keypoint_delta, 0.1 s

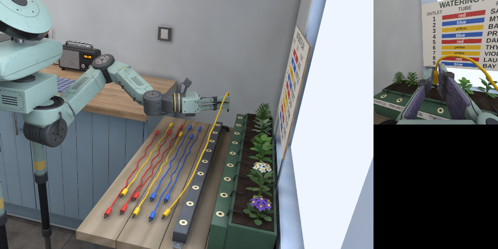R 168 396 1140, 99 -11 5, 5 0 -100, 12. Base. Camera 628, 4 40 92, 100 -10 0

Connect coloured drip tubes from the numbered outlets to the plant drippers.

R526475491501553487500554510
